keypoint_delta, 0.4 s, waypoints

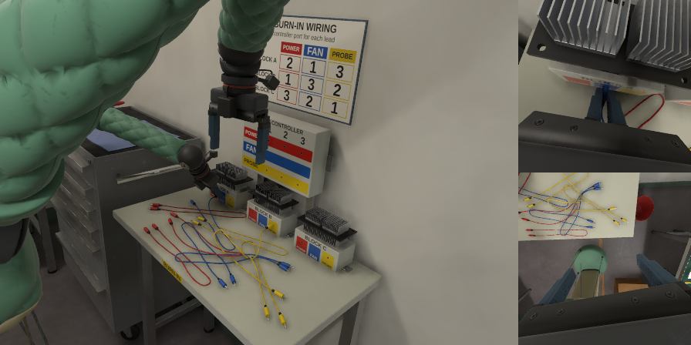R -30 256 717, 0 100 0, 81 0 -59, 110. L -118 632 1266, 42 83 38, 67 0 -74, 10. Base. Camera 1476, 2 39 92, 100 -6 0

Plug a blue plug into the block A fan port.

R500500500 L500500501506501491493501506 B500500500
